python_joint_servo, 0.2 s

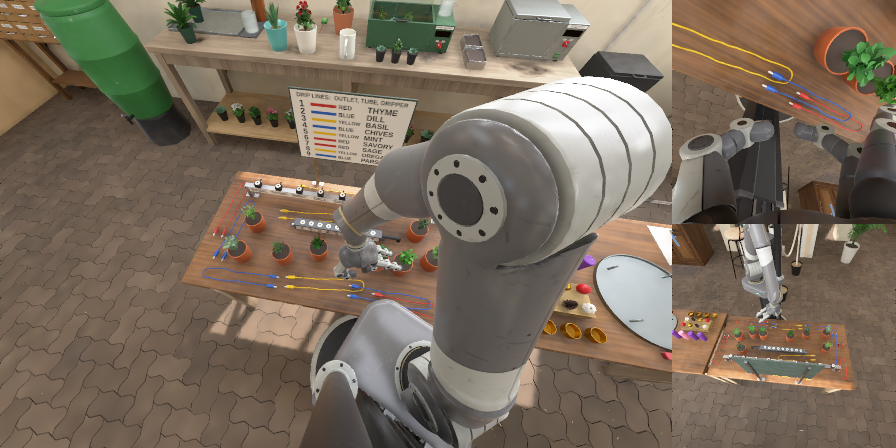R joints -58 21 2 136 -16 42 93, 223 257 189, -7 -22 -97, 78 -62 8, 24, tips 0 -25 158, 30 121 160, 0 22 160, -30 124 157. Torso joints 814. Base. Head 35 61. Camera -6 194 925, 40 28 -87, 57 -82 0
arm.servo_j([-1.019, 0.373, 0.030, 2.371, -0.284, 0.729, 1.627])
arm.gripper.move(0.024)
arm.move_thumb(0.000, -0.025, 0.158)
arm.move_index(0.030, 0.121, 0.160)
arm.move_middle(0.000, 0.022, 0.160)
arm.move_ring(-0.030, 0.124, 0.157)
torso.move(0.814)
base.move(0.000, 0.000, 0.000)
head.move(0.612, 1.061)

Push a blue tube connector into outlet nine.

arm.servo_j([-1.011, 0.408, 0.014, 2.352, -0.228, 0.736, 1.699])
arm.move_index(0.030, 0.125, 0.157)
arm.move_middle(0.000, 0.023, 0.160)
